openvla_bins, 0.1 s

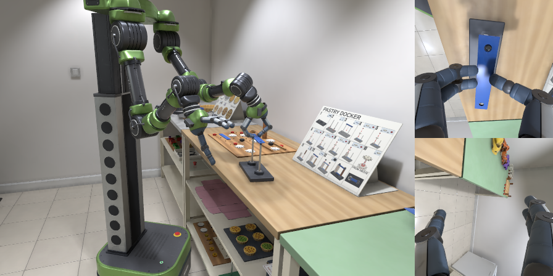R 38 17 908, 60 61 -51, 32 -77 -56, 126, tips 0 -75 146, 12 74 147, -12 74 147. L 206 -1 1241, 0 97 26, 99 -3 12, 16, tips 0 17 128, 12 -17 131, -12 -17 131. Base. Camera 482, 1 -96 -26

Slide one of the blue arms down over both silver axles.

128 128 128 128 128 128 255 128 128 128 128 128 128 128 128 128 128 130 129 128 128 128 2 128 128 128 128 128 128 128 128 128 128 128 128
